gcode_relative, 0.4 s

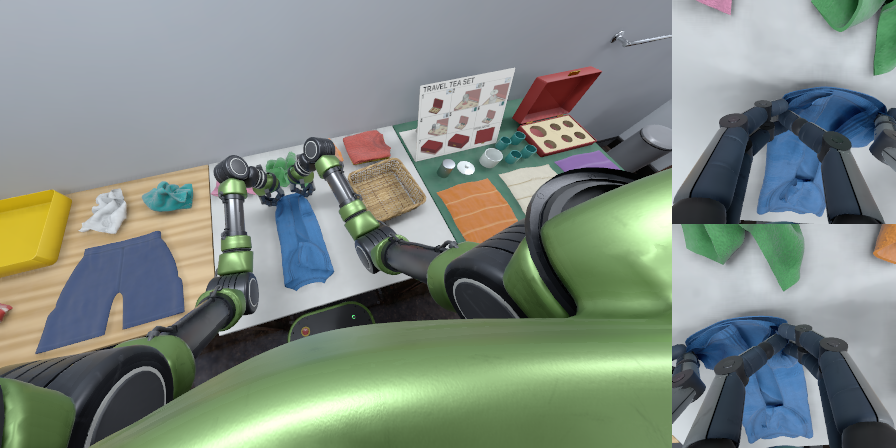R 610 -33 853, 6 0 -100, -5 -100 -1, 0, tips 0 -6 144, 12 3 146, -12 5 147. L 601 87 853, 7 0 -100, 5 -100 1, 0, tips 0 3 143, 12 -4 147, -12 1 145. Base. Camera 94 -17 1602, 42 -12 -90, -27 -96 0

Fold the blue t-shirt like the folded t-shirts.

T1 G91 G1 X-18.3 Y-2.4 Z21.0 A-0.1 B-2.3 C0.0 S0.0
T2 G91 G1 X-17.7 Y1.4 Z21.1 A0.0 B-2.3 C0.0 S0.0
